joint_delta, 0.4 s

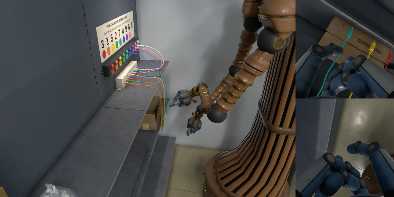R joints 90 28 -135 63 11 -31 -108, 442 -324 381, 30 -2 -95, -82 50 -27, 0, tips 0 28 136, 20 1 179, 0 -25 92, -20 0 178. L joints 12 26 -93 90 -25 -75 70, 585 -198 750, 78 -12 -62, -58 26 -77, 0, tips 0 -28 136, 18 0 179, 0 26 90, -18 0 179. Torso joints 398. Base. Camera 379 1309 1641, 23 -85 -48, -97 -23 -5

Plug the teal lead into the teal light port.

R499500501499500500500500t500507486i500500500m500502513r500500500 L501469520462467551587500t500494486i500500500m500499513r500500500 B500500500
